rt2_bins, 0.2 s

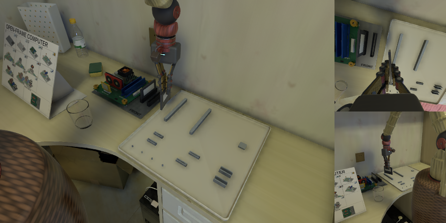R 601 -219 910, -6 -1 -100, -6 -100 1, 6. Base. Camera -2 -407 1379, 70 21 -68, 29 -96 0

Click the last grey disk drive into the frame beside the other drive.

0 154 153 129 129 129 102 255 128 128 128
